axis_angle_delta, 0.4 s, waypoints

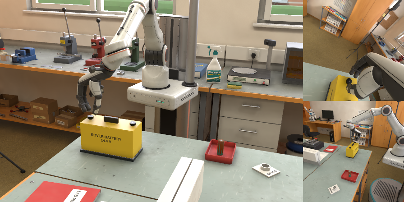R 644 35 182, 2 -1 -100, -14 -99 0, 33, tips 22 40 177, 33 94 178, 8 94 178, -14 57 94, -30 55 85. Base. Camera 1650 927 686, -81 -48 -33, -52 85 2

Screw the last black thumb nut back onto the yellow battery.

position: -1.4 0.1 2.2; rotation: -0.01 0.02 1.00 10.0; gripper: 5.7; thumb: 0.0 -1.4 0.0; index: 0.0 1.4 0.0; middle: 0.0 1.4 0.0; ring: 0.0 0.0 -0.1; little: 0.0 0.0 0.0
base: 0.0 0.0 0.0
